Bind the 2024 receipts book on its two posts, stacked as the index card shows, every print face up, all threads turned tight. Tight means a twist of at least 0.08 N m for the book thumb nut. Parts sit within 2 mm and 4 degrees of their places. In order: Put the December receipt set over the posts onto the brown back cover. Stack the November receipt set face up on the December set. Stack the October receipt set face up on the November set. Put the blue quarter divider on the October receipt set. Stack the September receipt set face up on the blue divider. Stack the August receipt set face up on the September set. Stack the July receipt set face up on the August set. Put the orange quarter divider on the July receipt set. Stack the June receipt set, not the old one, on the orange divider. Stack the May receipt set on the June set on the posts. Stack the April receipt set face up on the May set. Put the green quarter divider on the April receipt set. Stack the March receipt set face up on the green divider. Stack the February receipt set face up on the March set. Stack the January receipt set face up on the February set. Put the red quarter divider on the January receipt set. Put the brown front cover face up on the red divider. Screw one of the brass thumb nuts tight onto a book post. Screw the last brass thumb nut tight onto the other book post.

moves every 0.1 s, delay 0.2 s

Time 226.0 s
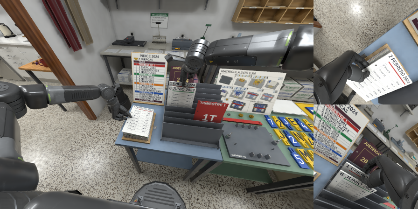C545 R535582374500600502515498599014t515533624i524561626m507561625r490541566l479539559e586515293 L456632355575565488564424491000t514462624i524446626m505447626r490457556l478458551e389550303 E508545

R501498498498500501500t500504500i500494499m500495500 Lt501493498i499505498m500506497
R500498497496500501500 L500498499t500501500i500501500m500501500
R500499497495500501500t500504500i500494500m500495500 L499498499i500499500m500499500
R500499497495500501500t500504500i500496500m500495500 L499498499t500502500i500499500m500498500
R501498496495500501500i500495500m500495500 L498498499t500502500i499498499m500498499
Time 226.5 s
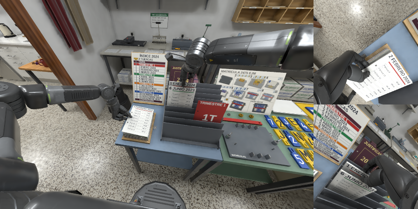C545 R535582374500600499515501599006t515536624i524556625m507557625r490541566l479539559e586515293 L456632355575565488564424491002t514463624i524445626m505446627r490457556l478458551e389550303 E508545

R501497494494500501500t500501500i500499500m500497500 L497497499t500502500i499498500m500498500
R501496493494500500500t501507497i499496498m499498498r500500499 L495496500t501509500i500490499m500489499r500501504l500502503
R501493494494500500500t502516494i498493497m499495496r500500497l500500498 L494495500501499500500t501514500i500486500m501485499
R500483496497500500500t503521491i497490496m499492495l501500497 L491495501t501511501r500503504l501502506
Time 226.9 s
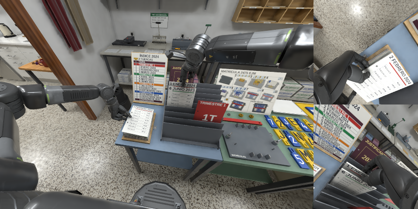C545 R535581372498600492515508599002t515537625i524553626m507553626r490541566l479539559e586516294 L455632355575566488565424491007t514465624i524443626m505444626r490457556l478458551e388550302 E508545

R500470497501500500500r500500497 L488493500t500505500r500501505l501500504
R501457498504500500500m499491496r500500497l501501497 L485487501500501500500m501498500r500501505l501500502
R502451498504500500500i498489496r500500497e497480489 L483481501501502499500r500500504l500500502e491493490
R501448497505500500500t502518493r500500497l500500498 L489473501504505496500e490492488
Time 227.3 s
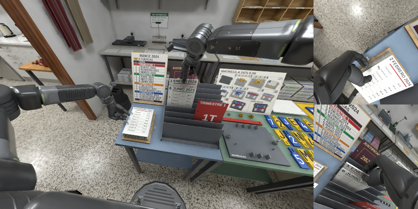C545 R534573371499599489515512598000t515540623i523553625m506553625r490540563l479539557e585514293 L450630356575565490565424490033t515478624i524429626m506429626r490460562l479460557e386549300 E508545

R500448495506500499500r500500497l500500498 L495466500507509493500l500500502
R500449493507500499500 L500463499508511492500r500500501
R500450492508500499500t502519492r500501497l500501498 L503462499508512491500
R500451492508500499500 L506465499509512491500l501501501
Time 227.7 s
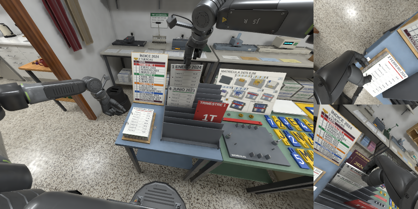C545 R535553370499600496515504599000t514539624i524552626m505553625r490540559l479539554e584506288 L446619356578561487558421480033t515477624i524429626m506429626r490460565l478460558e382547295 E508545

R501452491508500499500 L508468498509512491500
R502455490505501500500i498491496r500501499l500501499 L511472498509511491500
R503461488501503503500 L513475498509512491500
R502477486494504507500 L515477497509512490500
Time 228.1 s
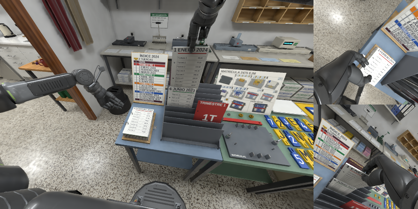C545 R534534368501600507515493599000t514539624i524552625m505553625r490541557l479540552e584499282 L448605356582553480544419462033t515477624i524429626m506429626r490460566l479461559e378546290 E508545

R501493485489505510500r499501499e499499499 L516479497508512490500
R494511486486505511500e498503504 L516479497508511491500
R485521487486506512500 L517478498509511491500
R478529487485506512500 L516478497509512491500
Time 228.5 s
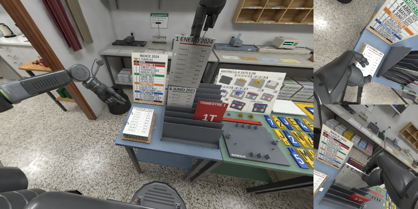C545 R534526362491600498521504598000t514539624i524552625m505553625r490542556l478541551e584496280 L454596355585545472525420446033t515477624i524429626m506429626r490460566l479461560e377547288 E508545

R475531487485506512500 L516478497509512491500
R475533488485505512500 L516478498509512490500e502500503
R475533488486505512500 L516478497509511490500e503497504
R476532488486506512500 L517478497509511491500e504500506
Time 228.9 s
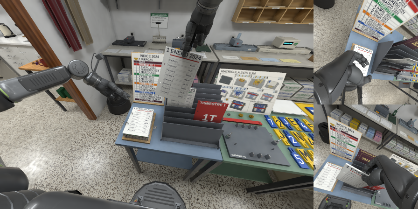C545 R524538357474594479527528592000t514539624i524552625m505553625r489542556l478541551e583500284 L461587354585538463505425434033t515477624i524429626m506429626r490460566l479461560e377548289 E508545

R476533488486506512500 L517478497508511491500e504502506
R476531488486505511500 L516479497508511491500
R477530489487505511500i497490495l500501500 L514480498508510492500
R482524490489504509500 L512484498506508494500
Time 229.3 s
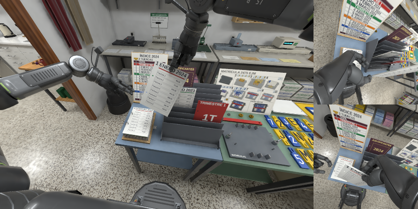C545 R513552352457583464527550582000t514539624i524552625m505553625r489542556l478541551e582507290 L467578353583532454484434426033t515477624i524429626m506429626r490460566l479461560e378548291 E508545

R487518492492503507500 L509488498504506495500
R494509495496502504500 L506492497503504497500
hold
R501498498
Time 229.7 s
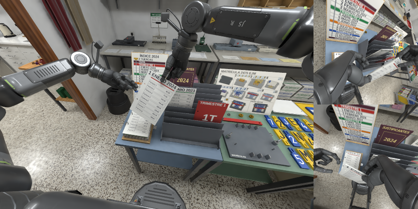C545 R506560349447573456525563574000t514539624i524552625m505553625r489543556l478542551e582514294 L471573353580529448472442424033t515477624i524429626m506429626r490460566l479461560e380548293 E508545

hold
hold
L507501495501498500500t500496501i500506500m500506500
L514503491502496499500
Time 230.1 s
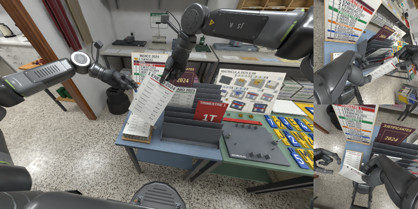C545 R505561348445571456525564573000t514538624i524552625m505553625r489543556l478542551e582514295 L471572352580529447470443423033t515477624i524429626m506429626r490460566l479461560e380548293 E508545

L516503488502496499500t500496500i500506500m500506500
L515503489501497499500t500494500i500506500m500506500
L513502491t500494500i500506500m500506500
L511503493i500507500m500506500
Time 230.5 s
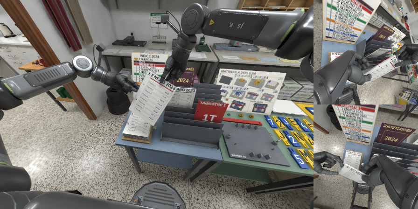C545 R505561348446571456525564573000t514538624i524552625m505553625r489543556l478542551e582514295 L476574350582529451473445421023t515473625i524435626m506435626r490460566l479461560e379549292 E508545

L508501495t500495500i500507500m500506500
L505500497t500494500i500507500m500506500
L502499498t500494499i500507499m500506499
L501499498t500494499m500506499
